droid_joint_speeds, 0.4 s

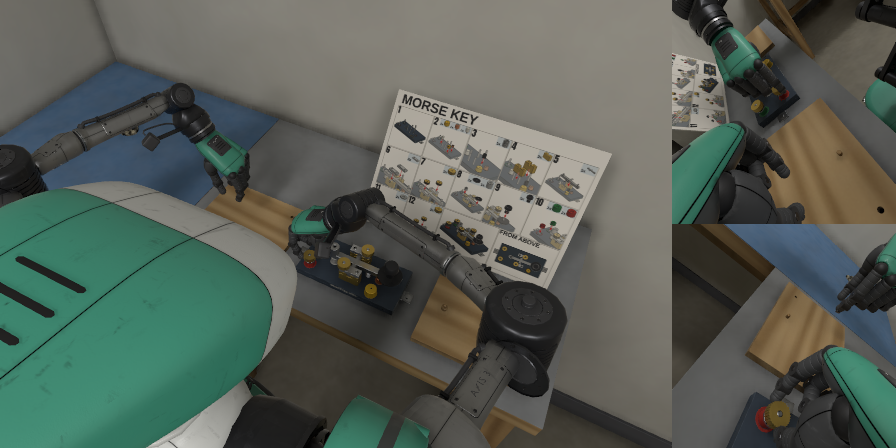R joints 88 22 -97 87 101 -46 -28, 462 87 49, 0 0 -100, 6 100 0, 7, tips 6 31 124, 24 61 125, 6 45 70, -10 41 62, -22 41 56. L joints 86 61 -87 77 123 -79 -83, 502 301 93, 0 0 -100, 6 100 0, 15, tips 15 -25 124, 15 -68 126, 6 -43 74, -10 -40 66, -21 -39 59. Torso joints 283. Base. Camera -45 -220 849, 58 28 -77, 44 -90 1

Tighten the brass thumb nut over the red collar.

[0.00, 0.00, 0.00, 0.00, 0.00, 0.00, 0.00, 1.00, 0.014, 0.000, -0.003, -0.010, 0.001, -0.001, 0.000, 0.000, 0.000, 0.000, 0.000, 0.000, 0.000, 0.000, 0.000, 0.00, 0.00, 0.00, 0.00, 0.00, 0.00, 0.00, 0.84, 0.000, 0.000, 0.000, 0.000, 0.000, 0.000, 0.000, 0.000, 0.000, 0.000, 0.000, 0.000, 0.000, 0.000, 0.000, 0.000, 0.000, 0.000, 0.000]
